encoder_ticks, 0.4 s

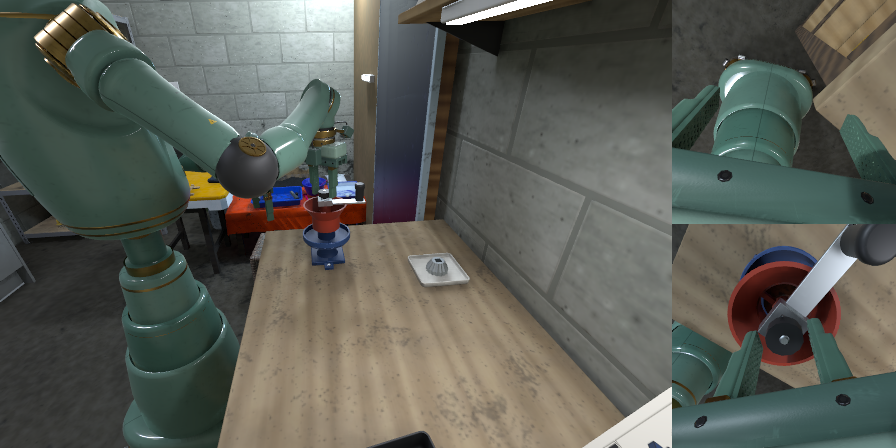R joints 39 49 -37 109 111 -135 -112, 415 -305 195, 0 0 -100, 37 -93 0, 42. L joints 23 -5 -48 88 61 -132 99, 348 -22 55, 0 0 -100, 0 -100 0, 110. Torso joints 470. Base. Camera 46 -913 473, 49 74 -46, 83 -56 -3
2488,2602,1628,3286,3308,517,776,42,2305,1993,1502,3047,2739,542,3172,110,470,0,0,2048

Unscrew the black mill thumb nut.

2532,2639,1558,3287,3296,597,1310,42,2305,1993,1502,3047,2739,543,3172,110,470,0,0,2048
